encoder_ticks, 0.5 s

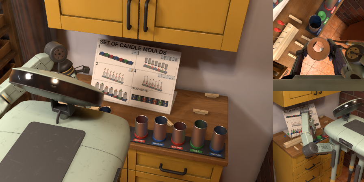R joints -100 109 46 119 34 100 14, 477 82 183, 4 -33 -94, -82 -55 16, 53. Torso joints 611. Camera -478 -339 1017, 78 16 -60, 22 -97 3
915,3292,2571,3398,2434,3191,2202,53,611

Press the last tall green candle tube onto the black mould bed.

1057,3313,2549,3479,2420,3049,2145,41,611
